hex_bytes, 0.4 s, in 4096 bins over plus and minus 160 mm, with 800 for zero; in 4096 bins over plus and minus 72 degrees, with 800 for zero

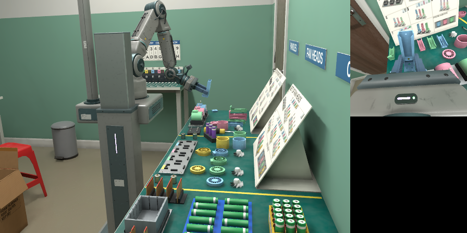R 165 333 1892, 87 45 -18, -29 19 -94, 30. Base. Camera 1285, -1 24 97, 100 4 0

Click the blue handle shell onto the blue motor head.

72F8F06BB8288F56E4FFF800800800
